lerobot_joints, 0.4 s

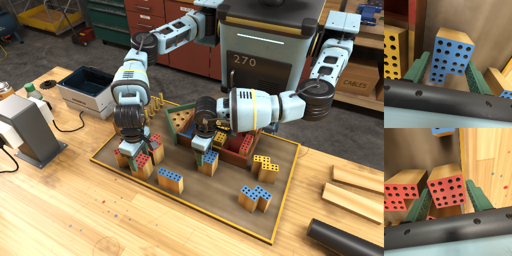R joints 105 24 -103 54 -82 80 -65, 622 -235 91, 0 0 -100, 100 8 0, 64. L joints 102 1 -97 70 90 -82 -21, 499 -44 86, -1 -1 -100, 100 1 -1, 64. Torso joints 489. Base. Camera 1028 187 800, -63 -33 -71, -45 89 -2
{"right_j1.pos": 105.2, "right_j2.pos": 23.9, "right_j3.pos": -103.3, "right_j4.pos": 54.5, "right_j5.pos": -81.7, "right_j6.pos": 79.9, "right_j7.pos": -64.8, "right_grip.pos": 58, "left_j1.pos": 101.8, "left_j2.pos": 1.4, "left_j3.pos": -96.7, "left_j4.pos": 69.8, "left_j5.pos": 90.4, "left_j6.pos": -82.5, "left_j7.pos": -21.2, "left_grip.pos": 58, "t1.pos": 488.9, "forward.pos": 0.0, "left.pos": 0.0, "turn_left.pos": 0.0}

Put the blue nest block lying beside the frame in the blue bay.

{"right_j1.pos": 105.2, "right_j2.pos": 23.9, "right_j3.pos": -103.3, "right_j4.pos": 54.5, "right_j5.pos": -81.7, "right_j6.pos": 79.9, "right_j7.pos": -64.8, "right_grip.pos": 58, "left_j1.pos": 101.6, "left_j2.pos": 1.3, "left_j3.pos": -96.7, "left_j4.pos": 69.7, "left_j5.pos": 90.3, "left_j6.pos": -82.4, "left_j7.pos": -21.2, "left_grip.pos": 58, "t1.pos": 488.9, "forward.pos": 0.0, "left.pos": 0.0, "turn_left.pos": 0.0}
